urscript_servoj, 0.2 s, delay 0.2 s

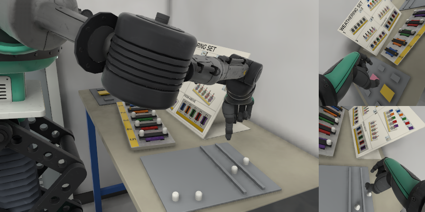R joints 67 62 -77 96 90 -44 -25, 523 -218 81, 0 -1 -100, 62 78 0, 23, tips 15 21 125, 15 74 125, 6 44 74, -10 41 66, -22 39 60. L joints 89 109 -97 124 98 -42 -22, 371 386 156, 0 0 -100, -86 50 0, 35, tips 15 -12 124, 15 -81 126, 7 -43 74, -10 -40 66, -21 -39 60. Torso joints 262. Base. Camera 65 -768 413, 39 85 -35, 91 -41 0
servoj([1.1681, 1.0743, -1.3399, 1.6726, 1.5625, -0.7708, -0.4298]) # right
rq_move(194) # right
set_thumb([0.015, 0.021, 0.125]) # right
set_index([0.015, 0.074, 0.125]) # right
set_middle([0.006, 0.044, 0.074]) # right
set_ring([-0.010, 0.041, 0.066]) # right
set_little([-0.022, 0.039, 0.060]) # right
servoj([1.5517, 1.9060, -1.6947, 2.1623, 1.7049, -0.7302, -0.3897]) # left
rq_move(162) # left
set_thumb([0.015, -0.012, 0.124]) # left
set_index([0.015, -0.081, 0.126]) # left
set_middle([0.007, -0.043, 0.074]) # left
set_ring([-0.010, -0.040, 0.066]) # left
set_little([-0.021, -0.039, 0.060]) # left
set_torso([0.262])
set_base([0.000, 0.000, 0.0000])

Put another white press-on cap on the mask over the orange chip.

servoj([1.1061, 1.0628, -1.2862, 1.4739, 1.7307, -0.7862, -0.7082]) # right
set_ring([-0.010, 0.041, 0.065]) # right
set_little([-0.021, 0.039, 0.060]) # right
servoj([1.5513, 1.9061, -1.6956, 2.1615, 1.7056, -0.7297, -0.3909]) # left
rq_move(161) # left
set_ring([-0.010, -0.040, 0.065]) # left
